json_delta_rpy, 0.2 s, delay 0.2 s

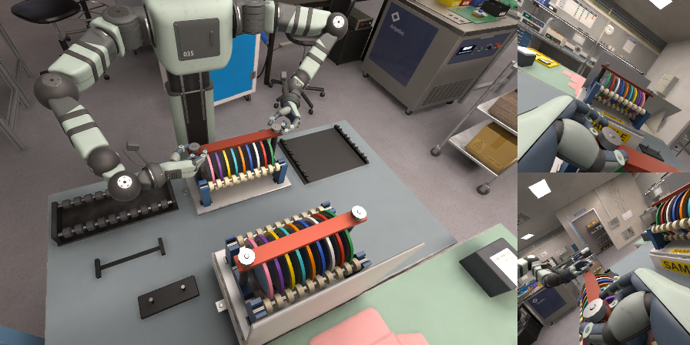R 484 -123 182, -76 63 -14, 64 77 -1, 25, tips 13 13 104, 13 65 105, 5 37 62, -8 34 55. L 480 131 185, 34 -93 -13, -94 -34 -1, 25, tips 13 -13 104, 13 -65 105, 6 -36 62, -8 -33 55. Base. Camera 1009 -220 734, -55 32 -77, 41 91 9

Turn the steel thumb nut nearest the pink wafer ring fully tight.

{"right": {"position": {"x": -1.1, "y": -0.5, "z": 0.5}}, "left": {"position": {"x": -1.1, "y": 0.0, "z": 0.0}}}
